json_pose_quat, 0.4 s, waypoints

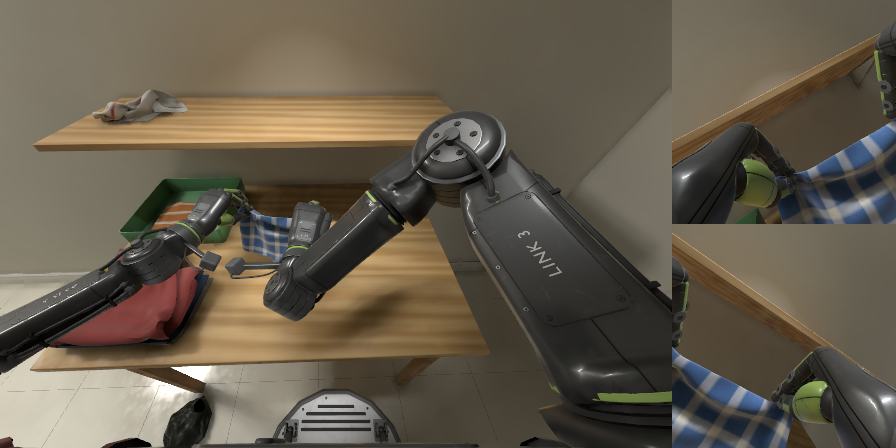R 482 67 227, 75 -1 -67, 66 -17 74, 0, tips 12 46 124, 22 47 125, 3 56 125, -12 47 122, -28 49 109. L 522 226 224, 66 -33 -67, -66 17 -73, 0, tips 14 -36 125, 20 -50 125, 5 -53 124, -12 -47 121, -28 -49 109. Base. Head 0 46. Camera 103 3 603, 70 0 -72, 0 -100 0
{"right": {"position": [0.482, 0.067, 0.227], "rotation": [0.268, 0.699, 0.587, 0.308], "gripper": 0.000, "thumb": [0.012, 0.046, 0.124], "index": [0.022, 0.047, 0.125], "middle": [0.003, 0.056, 0.125], "ring": [-0.012, 0.047, 0.122], "little": [-0.028, 0.049, 0.109]}, "left": {"position": [0.522, 0.226, 0.224], "rotation": [0.189, -0.536, 0.741, -0.358], "gripper": 0.000, "thumb": [0.014, -0.036, 0.125], "index": [0.020, -0.050, 0.125], "middle": [0.005, -0.053, 0.124], "ring": [-0.012, -0.047, 0.121], "little": [-0.028, -0.049, 0.109]}, "base": [0.000, 0.000, 0.000], "head": [-0.001, 0.800]}

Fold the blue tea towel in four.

{"right": {"position": [0.495, 0.074, 0.230], "rotation": [0.277, 0.671, 0.606, 0.327], "thumb": [0.019, 0.074, 0.110], "index": [0.019, 0.031, 0.117], "middle": [0.004, 0.046, 0.121], "ring": [-0.012, 0.048, 0.122], "little": [-0.028, 0.048, 0.109]}, "left": {"position": [0.524, 0.237, 0.227], "rotation": [0.210, -0.552, 0.717, -0.370], "thumb": [0.019, -0.068, 0.112], "index": [0.019, -0.033, 0.118], "middle": [0.005, -0.049, 0.122], "ring": [-0.012, -0.048, 0.121], "little": [-0.028, -0.050, 0.109]}}
